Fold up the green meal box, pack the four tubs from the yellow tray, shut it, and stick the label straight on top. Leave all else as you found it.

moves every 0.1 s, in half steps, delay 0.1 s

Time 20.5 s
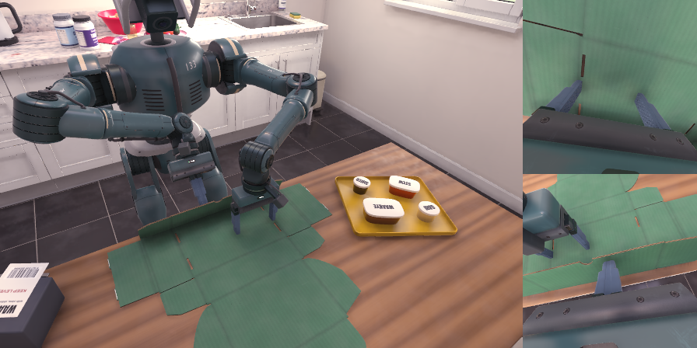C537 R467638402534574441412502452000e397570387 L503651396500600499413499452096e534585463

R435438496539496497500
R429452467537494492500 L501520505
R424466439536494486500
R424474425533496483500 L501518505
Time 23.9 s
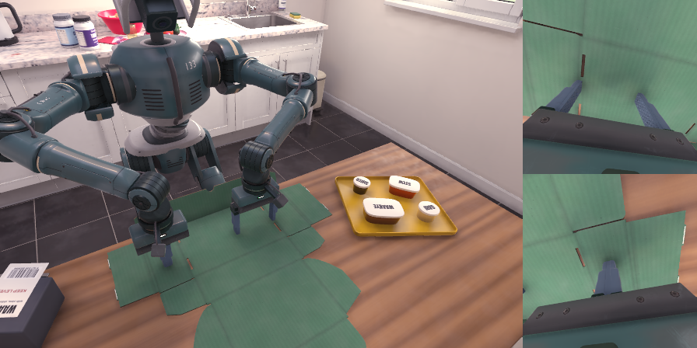C537 R451653365500600500413500450000e381579384 L503651396500600499412499452096e534585463

R483520553 L488518556
R477520566 L485518565504504500500
R475520574503502502500 L482518570
R476520572 L482518570504504500500
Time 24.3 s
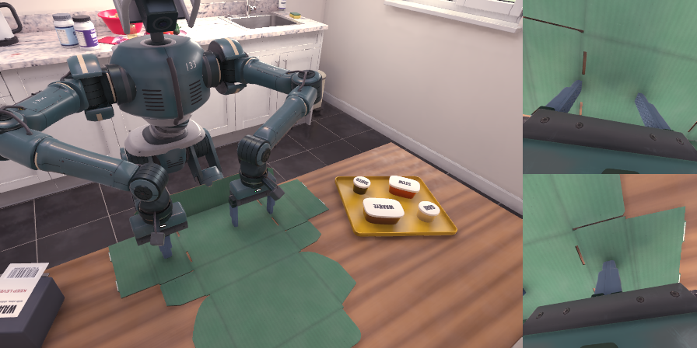C537 R449653373501600498413500451000e377578384 L501651404500600498412499453096e538584468

R477520563505502503500 L485518561
R482522545 L489518547504502500500
R487522530 L493518531
hold
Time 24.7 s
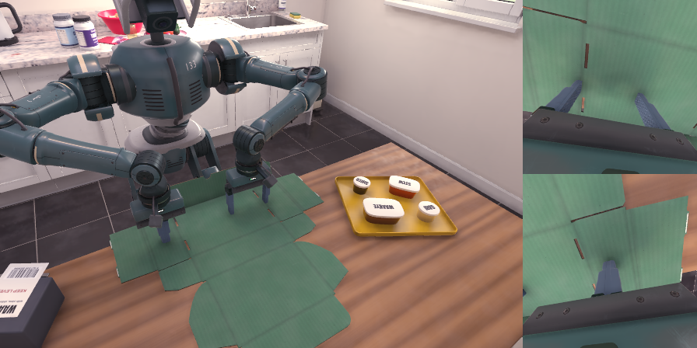C537 R445653383501600498412500452000e373578384 L498651414500600498411499454096e542583473

hold
R495520509
R494520510
R493520517503502502500 L500518516504502500500
R490520524 L498518522
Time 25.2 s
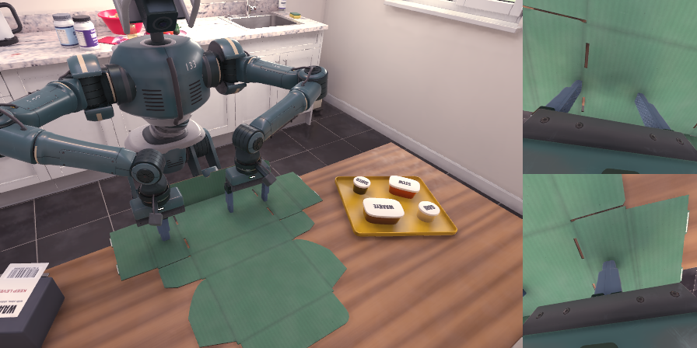C537 R445653385501600499412500452000e372578384 L498651415500600498411499454096e543583474

R491522527503502502500 L497518524504502500500
R491522527503502502500 L498518522
L500518516503502499500
hold
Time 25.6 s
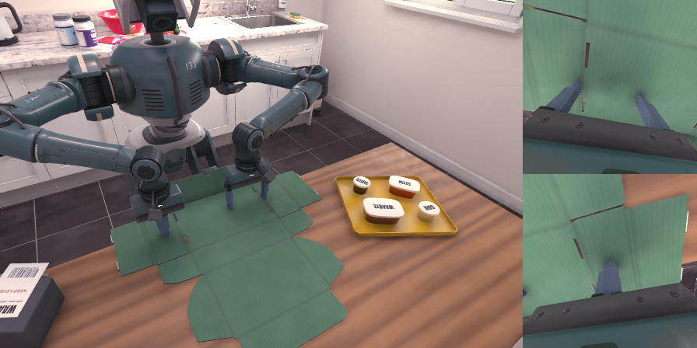C537 R444652387501600498411500453000e372577385 L497651417500600499411499455096e544583475

hold
R494510510 L499518509504502500500
R494496510506504501500
R495480501508514498500
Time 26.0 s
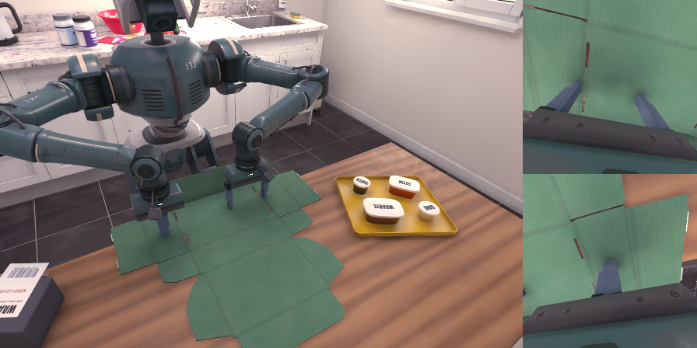C537 R444652388501600499411500454000e372577385 L497651418500600498410499456096e544583475

R497462489510528494500
R497464482515548490500
R496472475520564486500e463496508
R496482472521572484500
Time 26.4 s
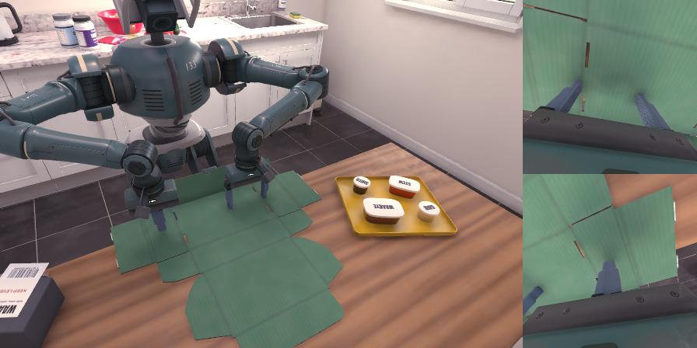C537 R443647387504600505404506472000e367577385 L497651418500600499410499456096e544583475

R498482468522576483500
R496484467524576484500
R495484465524576484500
R497484466524576484500
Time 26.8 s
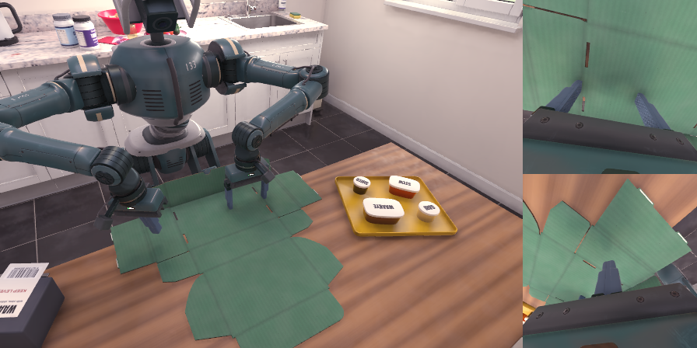C537 R442643381521597514405517527000e358578388 L497651418500600499410499456096e544583475

R497482466524576484500e458500517 L500516507
R496482463524576484500 L499508509503500499500
R496482463523576485500 L494498510501500498494
R496482463524576484500 L475486515492500493500
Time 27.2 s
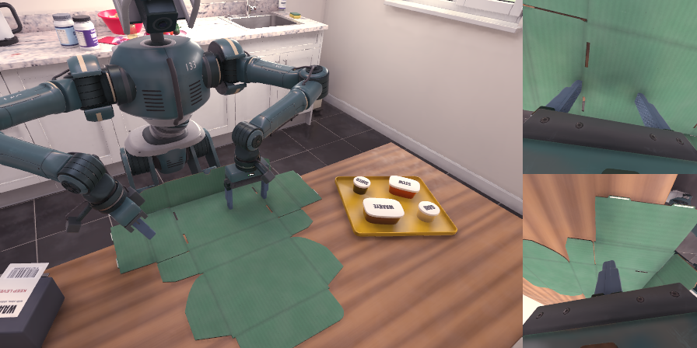C537 R441639374539591513435517574000e349579391 L497651418500600499410499456096e544583475

R495482462524576484500 L453476521481498489490
R495486458522570483500 L431480527471496485500
R501490452520562482500 L424496530470496484500e474474469
R513504435517540475500 L442512524478498487500e472486465
